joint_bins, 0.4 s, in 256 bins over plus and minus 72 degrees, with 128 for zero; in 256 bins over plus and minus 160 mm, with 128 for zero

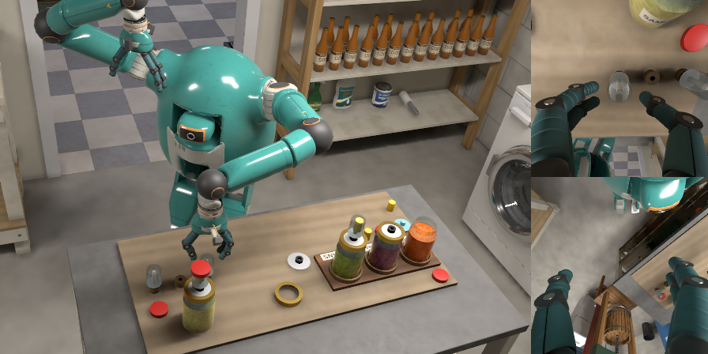R joints 130 60 -51 106 136 -116 3, 282 -114 397, 0 0 -100, 0 100 0, 126, tips 0 -75 146, 12 74 147, -12 74 147. L joints 114 62 -98 84 -70 79 -12, 543 224 111, -1 0 -100, 59 -81 0, 54, tips 0 36 145, 12 -35 147, -12 -35 146. Torso joints 462. Base. Camera 1560 622 1259, -75 -20 -63, -34 94 10

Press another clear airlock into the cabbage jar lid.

128 128 128 128 128 128 128 255 128 128 128 128 128 128 128 128 128 124 127 127 130 124 122 131 78 128 124 128 128 132 128 128 132 128 128 128 128 128
